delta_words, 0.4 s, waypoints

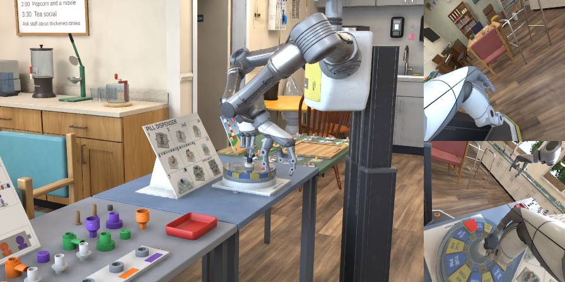R 157 468 2087, 1 100 0, 0 0 -100, 21, tips 14 25 134, 17 76 136, 7 49 67, -11 47 60. L 204 396 1542, 1 100 0, -91 1 43, 35, tips 13 -15 134, 16 -86 135, 7 -47 80, -11 -43 71. Base. Camera 600, 0 20 98, 100 0 0

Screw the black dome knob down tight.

R right 1 away 1 ccw 5 open 5t499495500i500505500m500499501r500499501 L right 0t500500500i500500500m500499499r500500500 B500500500
